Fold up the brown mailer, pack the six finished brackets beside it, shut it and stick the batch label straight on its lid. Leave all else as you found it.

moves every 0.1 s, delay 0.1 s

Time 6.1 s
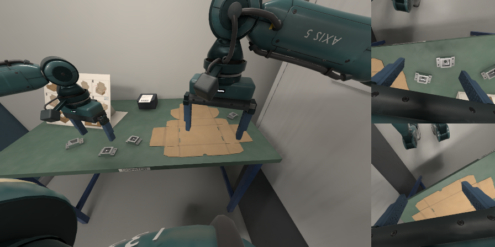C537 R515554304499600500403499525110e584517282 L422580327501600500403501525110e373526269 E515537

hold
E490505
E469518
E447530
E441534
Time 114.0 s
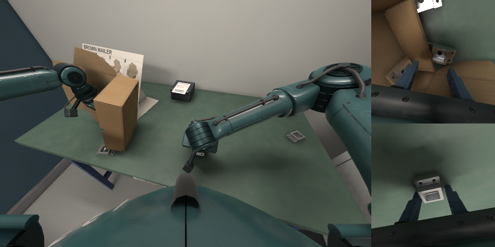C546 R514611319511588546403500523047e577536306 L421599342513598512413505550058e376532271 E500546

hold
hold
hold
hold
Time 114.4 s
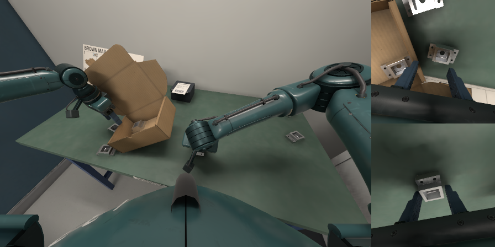C546 R514611319511588546403500523047e577537306 L422598343512598514413504549058e375532271 E500546

L499502500
hold
hold
R500502500
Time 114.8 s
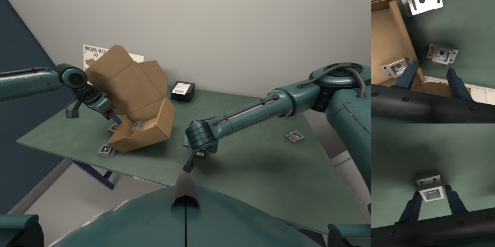C546 R514611319511588546403500523047e577537306 L422599342512598514413504549058e376532271 E500546

R500504500500500500460
R500503500500500500460
R500501500500500500460
R500500500500500500490
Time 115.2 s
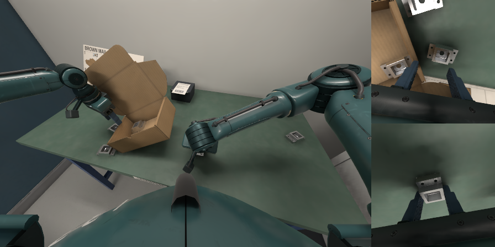C546 R514612319511588546403500523040e577537306 L422599342512598514413504549058e376532271 E500546

R500498500500500500490
R500486500499500500490
R502472500497500501500
R510463500496500501500e519475491
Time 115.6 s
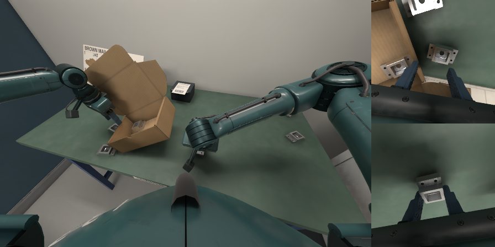C546 R515604319510590543403500523039e579534305 L422599342512598514413504549058e376532271 E500546

R520460500495500501500
R528463500495500501500
R534468500495500501500
R536471500495500501500
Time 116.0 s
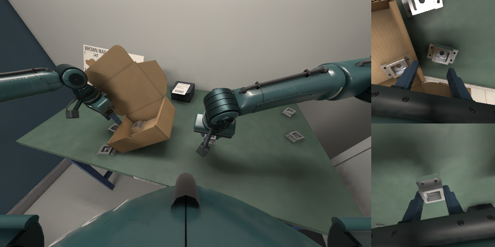C546 R528588318508593536403500523039e595525297 L422599342512598514413504549058e376532271 E500546

R535473500495500501500
R522483500
hold
R499500501500500499500
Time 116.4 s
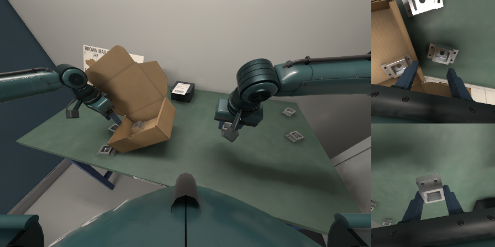C546 R536582318507594533403500523039e605523289 L422599342512598514413504549058e375532271 E500546

hold
R500500500
L501501500
L503500500
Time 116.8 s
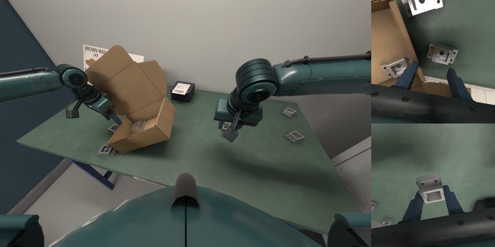C546 R536582318508594533403500523039e605523289 L422599342512598514413504549058e376532271 E500546

L505499500
L507499500
L507499500
L507499500
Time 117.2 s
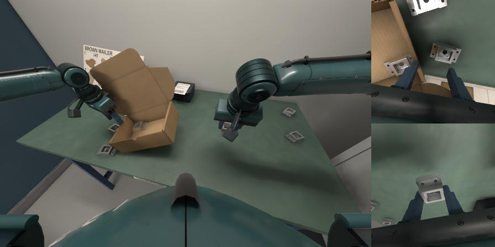C546 R536582318508594533403500523039e605523289 L424598342512598514413504549058e376531272 E500546

L507500500
L507500500
L507500500e503497504
L506501500e503497504
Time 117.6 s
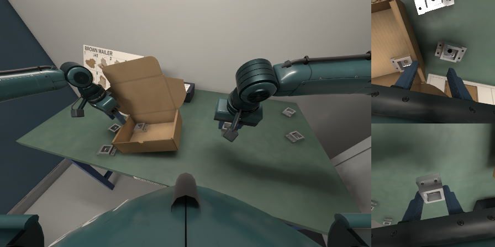C546 R535582318508594533403500523039e605523289 L428597342512598514413504549058e377531274 E500546

L506501500e502496502
L506502500
L506502500
hold
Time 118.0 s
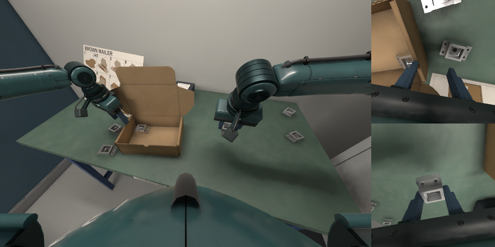C546 R535582318508594533403500523039e605523289 L430597342513598514413504549058e378530275 E500546

hold
L501498499504493500500
L502493498507486500472
L505492498508484500500
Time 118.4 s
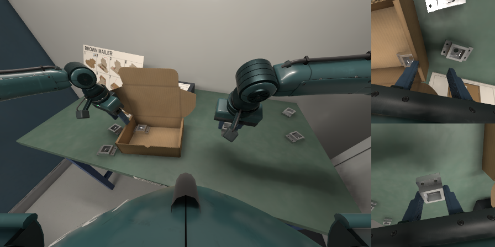C546 R536582318508594533403500523039e605523289 L431596341511597520408502540053e377529273 E500546

L509493497508484499500
L511497496508483499500
L511499497508484499500
L510505499507486499500
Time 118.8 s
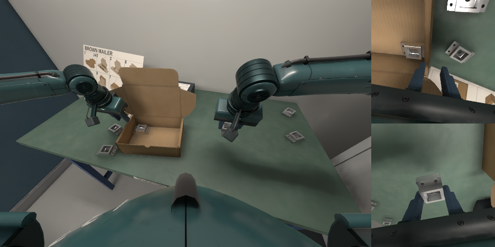C546 R536582318508594533403500523039e605523289 L436594340505593535401500514030e376529272 E500546

L508513500505489500500
L505519502502494500500
L502521504
L500513503e503500504
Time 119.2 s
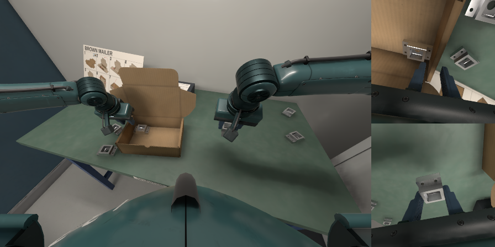C546 R536582318508594533403500523039e605523289 L438601340502592538400500506030e378531275 E500546

L500504501e502497502
hold
L499500500500500500484
hold
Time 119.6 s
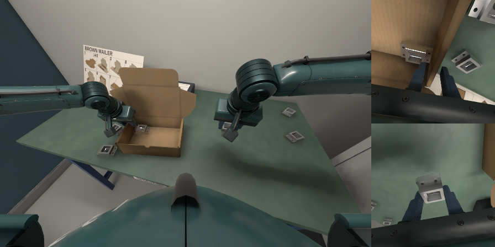C546 R536582318508594533403500523039e605523289 L438602341502592538400500507025e379531276 E500546

L500500500
hold
L500502500
L500509501
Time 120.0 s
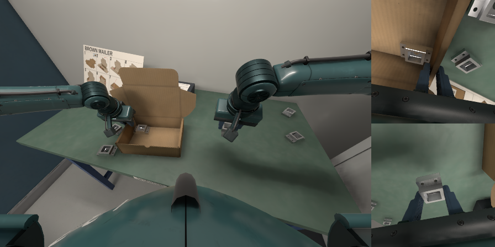C546 R536582318508594533403500523039e605523289 L438603341502592538400500507014e379531276 E500546

L500516503
L500519503
L500517503
L500510502
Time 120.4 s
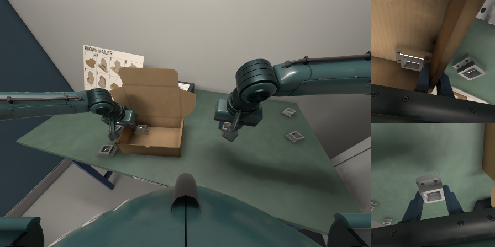C546 R536582318508594533403500523039e605523289 L438611342502592538400500507014e380534278 E500546

L500503501
hold
L500501500500500500486
hold
hold
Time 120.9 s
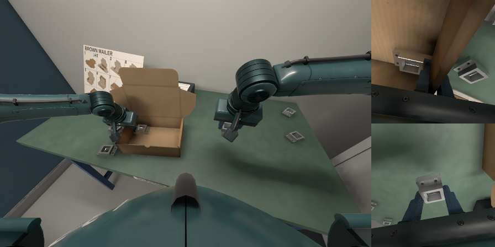C546 R535582318508594533403500523039e605523289 L438611342502592538400500507010e380534278 E500546

hold
hold
hold
L509501499
L520501499500501501500
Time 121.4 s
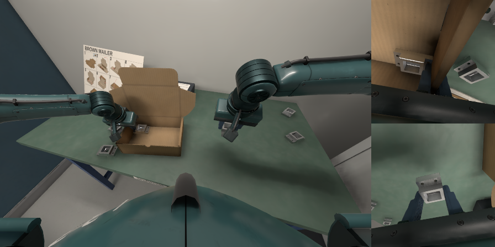C546 R536582318508594533403500523039e605523289 L439611342503592538400500507009e381534279 E500546

L529501499500503501500
L533501499500503500500
L535501499500503500500e521497521
L535501500500504500500e523496521
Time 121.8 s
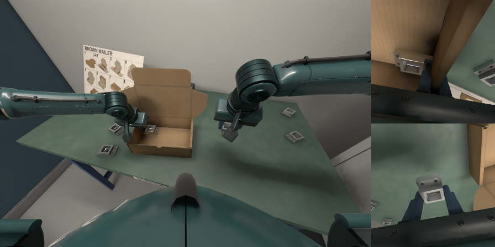C546 R536582318508594533403500523039e605523289 L453611342504592538401500510009e388534287 E500546

L535501500500504500500
L535501499500503500500
L534501499500503500500
L535501499500503500500
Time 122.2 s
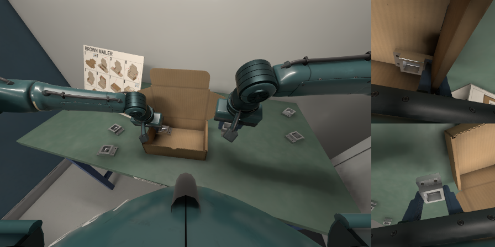C546 R536583318508594533403500523039e605523289 L468611341506592538401500515009e399534296 E500546

L535501500500503500500e527499516
L535501500500503500500
L534501499500503500500
L532501499500503500500
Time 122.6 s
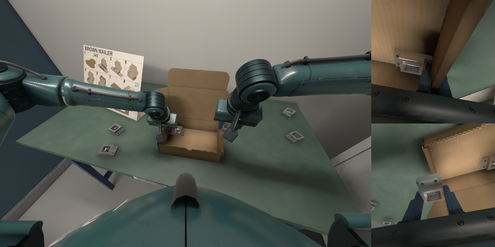C546 R535582318508594533403500523039e605523289 L483611341507592538402500519009e410534302 E500546

L527501500500503501500
L521501500500502501539
L511501499
hold
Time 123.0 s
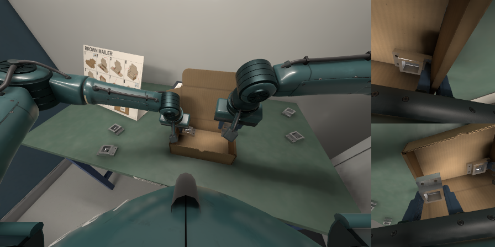C546 R535582318508594533403500523039e605523289 L492611341508592537402499522020e418535305 E500546

hold
hold
hold
hold
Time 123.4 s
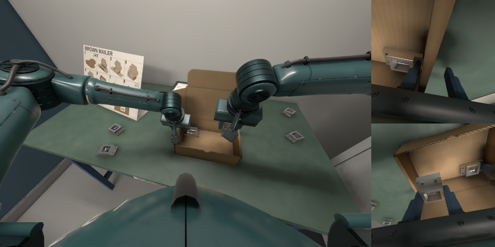C546 R536582318508594533403500523039e605523289 L493611341508592537402499522048e418535305 E500546

L499502501
hold
L499502501500500500500
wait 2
R492513500505499499500
R484528499509498498500e480508517
R482538499509498498500e477513520
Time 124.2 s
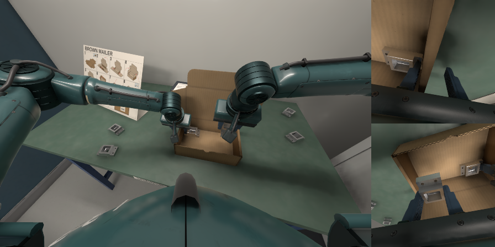C546 R532588318509591539402500522039e601525293 L493611341508592537402500522048e418535305 E500546

R485543499507498499500e479520518
R492542499504498499500e485523513 Le502497501
R497537499e493523508
R500528500e496517504
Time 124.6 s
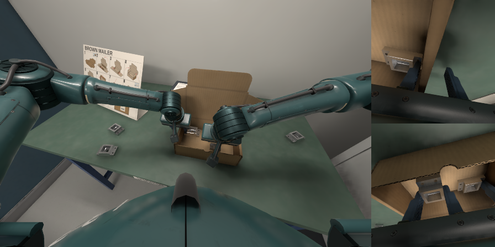C546 R528604318510588546402501519039e594535299 L493611341508592537402500522048e418534305 E500546

R500521500e498513502 L500501501
R500510500e499506501 L503502500
R500503500e501502500 L506502499
Re500499501 L508502499
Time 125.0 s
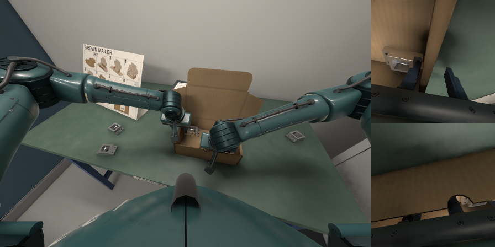C546 R528611318509588546402500519040e593537300 L494610341508592537402500522048e420534305 E500546

L507502499
L503502500
L498502500
L497502500
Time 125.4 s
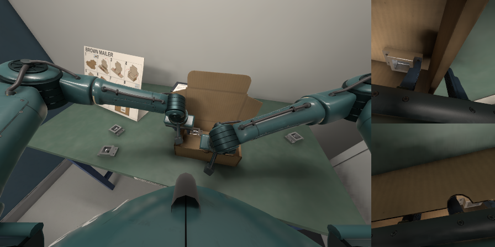C546 R528613318509588546402500519039e593539300 L496612340508592538402500522048e421535306 E500546

hold
hold
R501502499500500500510 L498485500
R501502499500500500508 L497467500500500501510
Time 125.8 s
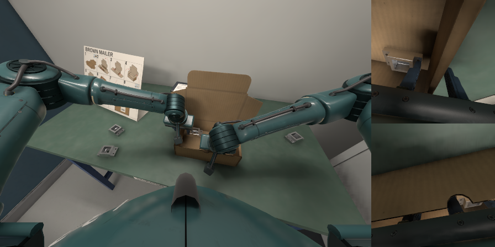C546 R528612318509588546402500519039e593539300 L495611340508592537402500522048e420534306 E500546

L495454501
R500499500 L490454501499501500500
L473469505498503500500
R500496500 L457488510496505501500e464495483
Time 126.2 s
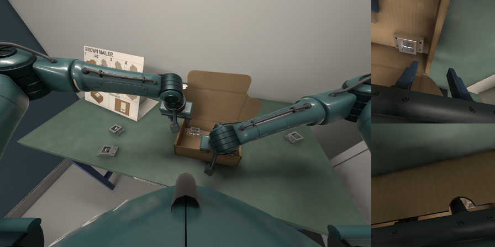C546 R528613318509588546402500519047e593539300 L492593341509593537403500523058e412526302 E500546

R500483500 L449501513496505502500e462501481
R500467500 L449505513496505502500e465505481
R502455501 L449506513496505502500e468506481
R505449502500501500511 L448506513496505501500
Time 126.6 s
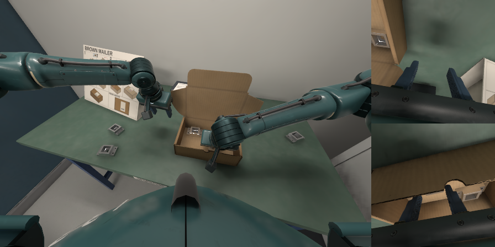C546 R528602318509588546402500519047e595530297 L469592346509595531405499531058e397527293 E500546

R510447504500502500500e514468484 L448507513496505501500
R514449505500503500500 L449506512496504502500
R518451508500505500500 L448506506496505502500
R523452509499506500500 L448506499496505502500
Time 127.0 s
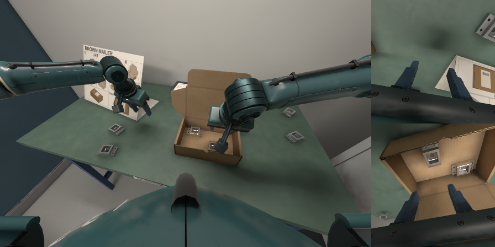C546 R533579320510588546403500523058e602519290 L447594352509597524407499538058e386531285 E500546

R524453510500506500500 L449506490497505502500e478504476
R525453510500506500500 L452505483497505501500e478502473
R525454510500506499500 L457505480497505501500
R526454510500506499500 L464505479497504501500
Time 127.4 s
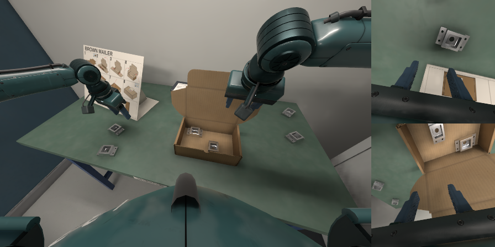C546 R544558324514588544405500532058e609513281 L424597347509598519411499545058e376533273 E500546

R527456513500506500500 L480503487498502501500
R529458517500506500500e505490487
R532466523501507500500e502492491 L500500500
R534475529501508499500e501497496
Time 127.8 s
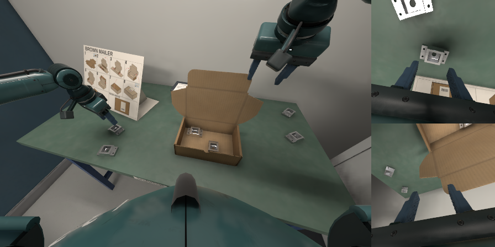C546 R556539331518589543408500540058e611509275 L417598342508598517412499548058e374534269 E500546

R535488536500508499500e499501502 L500500500
R533501541500508500500e498505506
R530513542501507500500e497508510
R527521542501507499500e496510511
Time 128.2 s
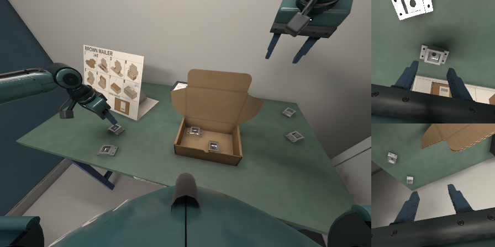C546 R573536349524589539415500552058e611511278 L417598342508598517412499547058e374534269 E500546

R524526542501506499500e493511514
R523529541501506500500e492512515
R525531539501506500500
R527532535501505499500
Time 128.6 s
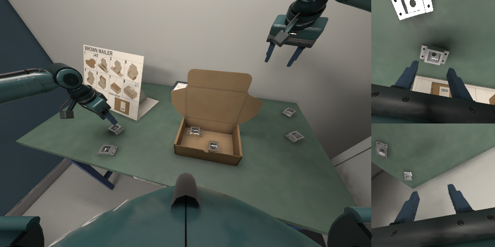C546 R583547364527589537419500559058e607516284 L417598342508598516412499547058e374534269 E500546

R530534531501506499500
R533535526501506500500
R536536521501506500500
R537536515501506500500
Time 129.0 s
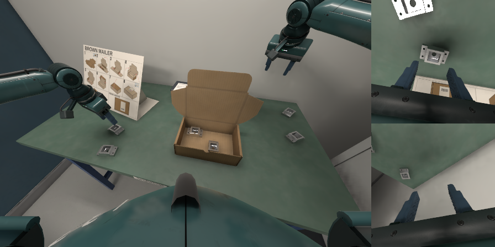C546 R597561376531589535425500566058e606523288 L417598342508598517412499547058e374534269 E500546

R538537509501506500500e504514501
R540537504501506500500
R541536499501506499500
R541536496500505499500
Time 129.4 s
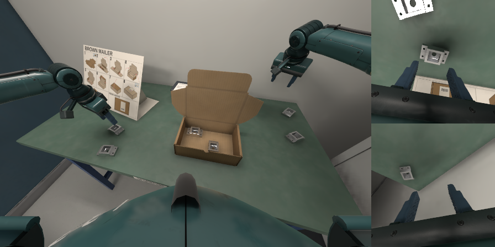C546 R614577379534588532432500573058e608530288 L417598342508598517412499547058e374534269 E500546

R540535495500505500500
R540534495501506500500
R537532495501505500500
R532527496500504500500
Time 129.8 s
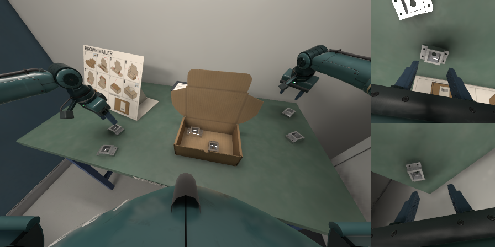C546 R632592377537588529438500578058e611538286 L417598342508598516412499547058e374534269 E500546

R518515498
R505505499
hold
R500500500
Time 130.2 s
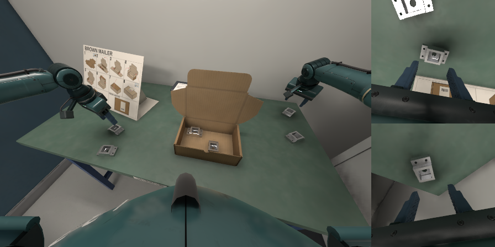C546 R639598376538588528440500580058e611540287 L417598342508598516412499547058e374534269 E500546

hold
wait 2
R499500500
L499500499
R499500500
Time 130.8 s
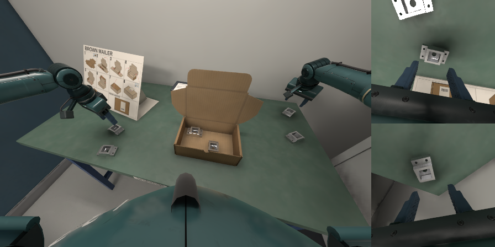C546 R638598376538588528440500580058e610540287 L417598342508598516412499547058e374534269 E500546

hold
hold
hold
L501518502
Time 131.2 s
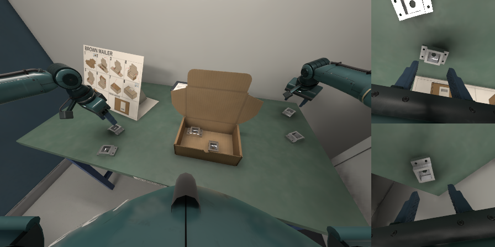C546 R638598376538588528440500580058e610540287 L417598342508598516412499547058e374534268 E500546

L501534504499500500500
L501534503
L501523502
L500512500
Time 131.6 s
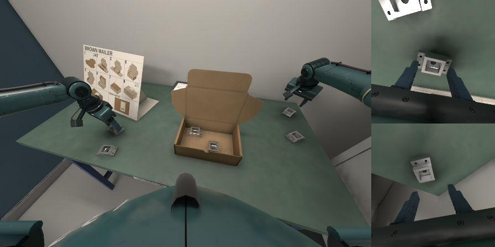C546 R638598376538588528440500580058e610540287 L417611343508598515412500548058e375538271 E500546

hold
hold
L500500500500500500460
L500500500500500500460
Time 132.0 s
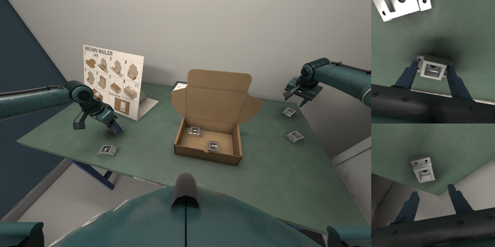C546 R638598376538588528440500580058e610540287 L417612343508598516412500548054e375538271 E500546

L500500500500500500460
L500500500500500500460
L500500500500500500490
L500500500500500500490
L501497500500500500490e501495501
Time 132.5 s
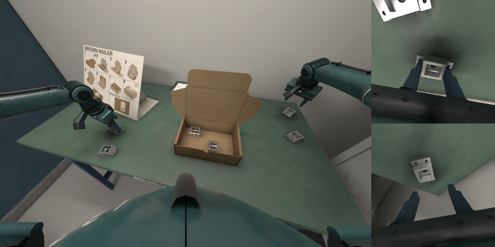C546 R638598376538588528440500580058e610540287 L417612343508598516412500548041e375538271 E500546

Re498496502 L504484500500501500500
L511470500500503500500
L527470498500508500500
L544477497500513500500
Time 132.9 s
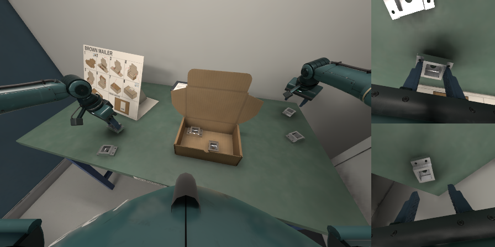C546 R638598376538588528440500580058e610540287 L421603343509598516414500551041e376534273 E500546

L552483497500515501500
L553486498500515501500e521488525
L552486497500515500500
L552485496500515499500
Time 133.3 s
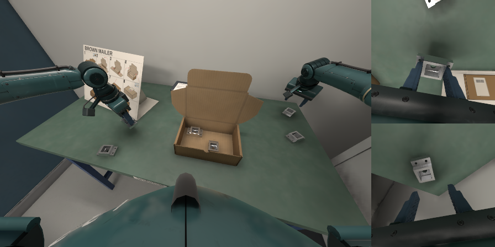C546 R638598376538588528440500580058e610540287 L443596341511599513427499569041e385530283 E500546

L552485492500515499500
L551485488500515500500
L549484483500516500500e526488518
L548484479500516500500e526487516
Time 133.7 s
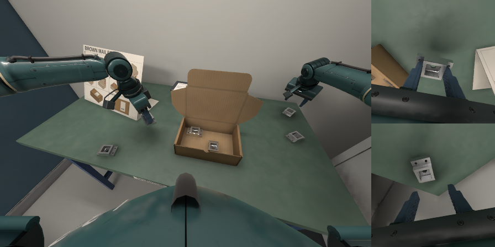C546 R638598376538588528440500580058e610540287 L466589337514598510445499584041e396526292 E500546

L546484476500515500500e527489515
L544485474500515500500e526490513
L545488475500515500500e531491514
L548493477499516500500e536494515
